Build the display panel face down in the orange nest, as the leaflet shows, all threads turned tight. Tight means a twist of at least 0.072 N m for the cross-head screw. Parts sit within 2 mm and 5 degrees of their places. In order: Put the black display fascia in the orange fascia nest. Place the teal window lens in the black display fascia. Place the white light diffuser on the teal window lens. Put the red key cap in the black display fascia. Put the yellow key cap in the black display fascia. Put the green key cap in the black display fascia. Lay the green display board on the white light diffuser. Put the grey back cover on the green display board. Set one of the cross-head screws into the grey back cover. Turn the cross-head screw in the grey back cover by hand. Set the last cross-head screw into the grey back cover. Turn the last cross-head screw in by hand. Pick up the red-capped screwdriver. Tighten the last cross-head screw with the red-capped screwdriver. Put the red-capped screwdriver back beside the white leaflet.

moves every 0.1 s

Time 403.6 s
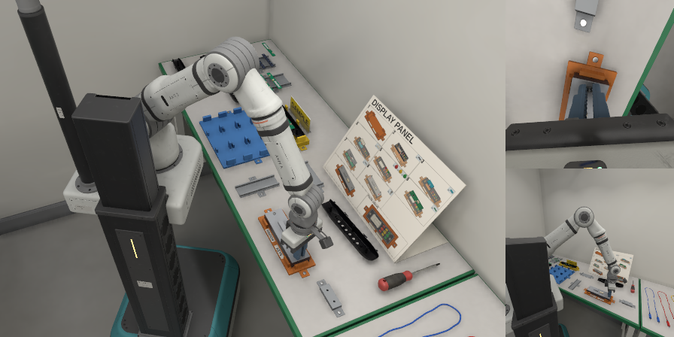C546 R533773439500600500426500433008e489638468

R500500500500549500500
R500500500500562500500
R500500500500563500500
R500500500499564500500
R500500500499563500500
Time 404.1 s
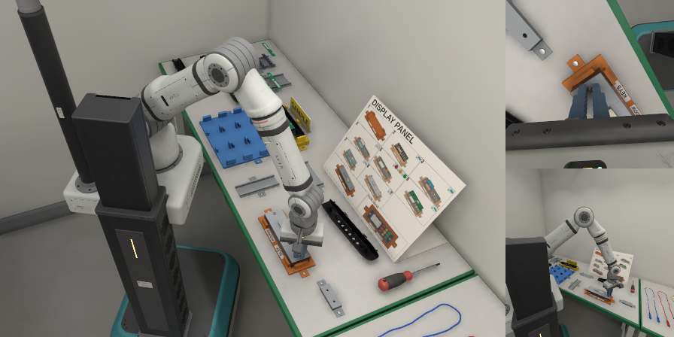C546 R533774439500600500403500525008e489638468

R500500500500563500500
R500500501500563500500
R500500501500564500500
R500500501500564500500
R500500500500563499500
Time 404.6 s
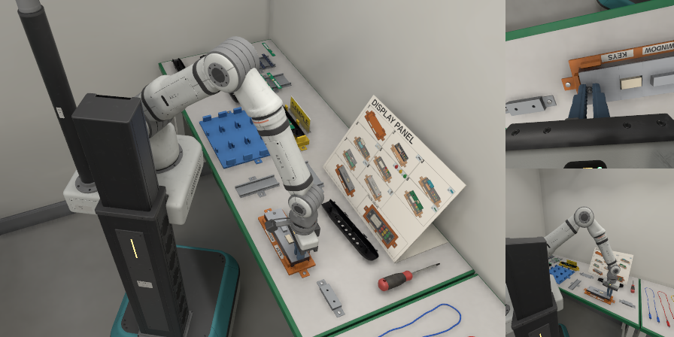C546 R534774440499600500480500598008e490638468

R500500500500563499500
R500500500500563500500
R500500500500564500500
R500500500500564500500
R500500500500563500500
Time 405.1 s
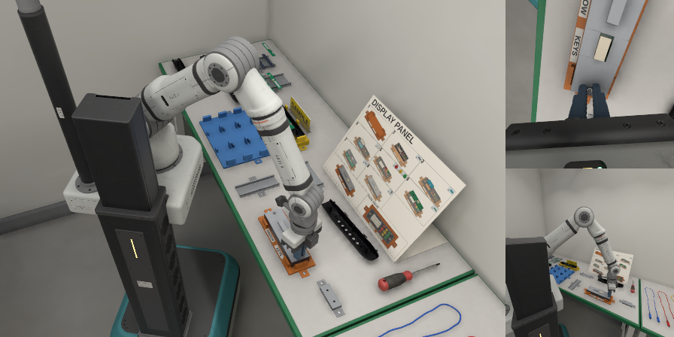C546 R534774439500600500579501561008e490638468

R500500500500563500500
R500500500500563499500
R500500500500564499500
R500500500500564500500
R500500500500563500500
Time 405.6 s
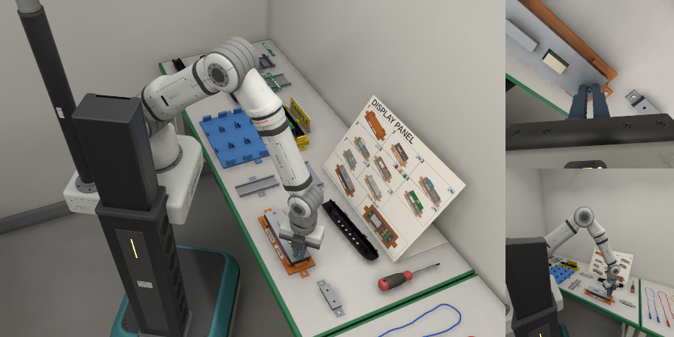C546 R533774439500600500590500456008e490638468

R500499501500563500500
R500499501500563499500
R500500500500564500500
R500500500500564500500
R500500500500559500510
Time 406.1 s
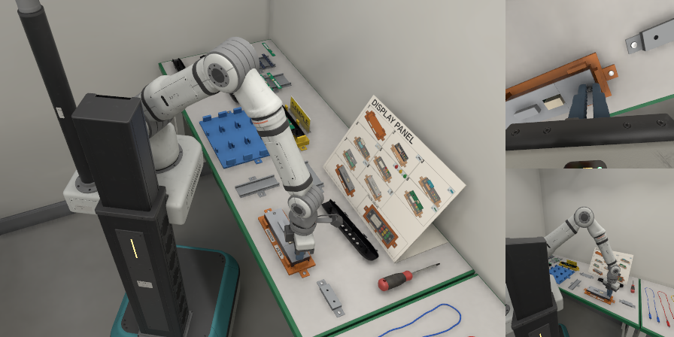C546 R533774439500600500500500400008e490638468

R500499500500538500507
R500499500500516500500
hold
hold
hold
hold
